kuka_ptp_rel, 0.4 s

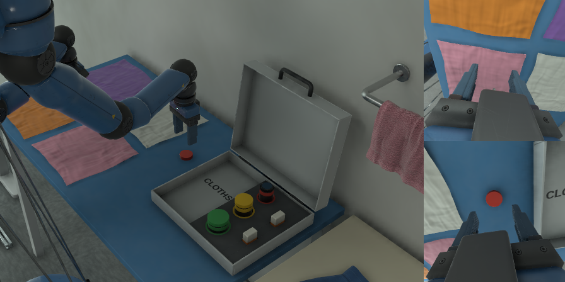R joints -23 32 60 0 -92 23, 577 2 87, -1 -1 -100, 0 -100 1, 64. L joints 22 -7 119 0 -112 68, 359 332 121, 0 -1 -100, 100 0 0, 60. Torso joints 741. Base. Camera -220 -1237 1198, 46 64 -61, 81 -58 0

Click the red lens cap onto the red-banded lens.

R: PTP_REL {A1 -0.52, A2 0.41, A3 -0.64, A4 -0.28, A5 0.11, A6 0.51}
L: PTP_REL {A1 0.97, A2 0.24, A3 -0.57, A4 0.31, A5 0.21, A6 -0.85}
SET_base({forward 0.0, left -3.5, turn_left -0.02})
